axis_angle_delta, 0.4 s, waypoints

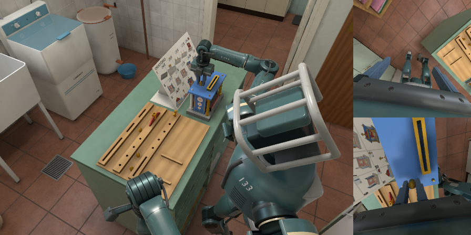R 155 -631 227, 0 1 -100, -86 51 0, 18. L 391 145 401, 0 0 -100, 0 -100 0, 110. Base. Camera 331 391 1108, -3 -66 -75, -100 5 -1

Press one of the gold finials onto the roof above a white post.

right position: -4.2 -13.2 0.5; rotation: -0.98 0.20 -0.03 0.5; gripper: 0.8
left position: 0.0 0.0 0.0
base: 0.0 0.0 0.0
